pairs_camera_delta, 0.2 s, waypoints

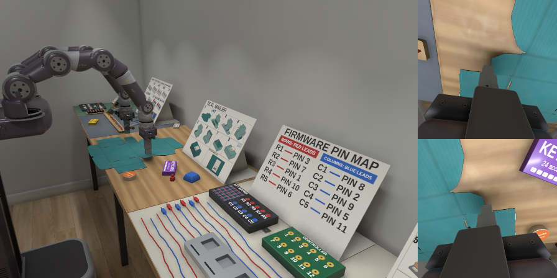R -293 60 1442, 0 94 34, 50 29 -81, 0. L -474 -45 1733, -2 94 34, 50 30 -81, 0. Base. Camera 1396, 1 -94 -34

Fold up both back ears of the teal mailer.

R: position x=+6 y=+20 z=-5 rotation rx=+0.1 ry=+0.0 rz=+0.1 grip=+1 | L: position x=-7 y=+12 z=+16 rotation rx=-0.1 ry=+0.1 rz=+0.0 | base forward=+0 left=+0 turn_left=+0.0
